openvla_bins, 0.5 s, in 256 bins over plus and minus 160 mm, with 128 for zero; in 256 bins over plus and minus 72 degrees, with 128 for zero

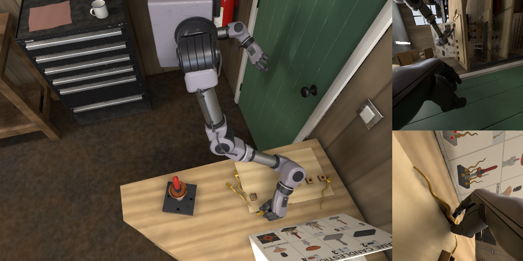R 288 347 1049, -61 47 64, 18 87 -46, 6, tips 12 30 125, 21 59 126, 5 44 74, -11 40 67, -27 38 60. L 366 -336 1288, 85 35 40, 11 -84 53, 33, tips 15 -23 124, 23 -70 125, 5 -70 125, -11 -40 66, -27 -38 59. Base. Camera 1100, -1 -52 -85

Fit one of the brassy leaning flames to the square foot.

128 125 123 128 128 128 0 130 145 121 127 113 120 128 128 123 128 128 124 128 128 124 128 128 128 128 128 128 88 128 128 128 128 128 128 128 128 128 128 128 128 128 128 128 128 128 128
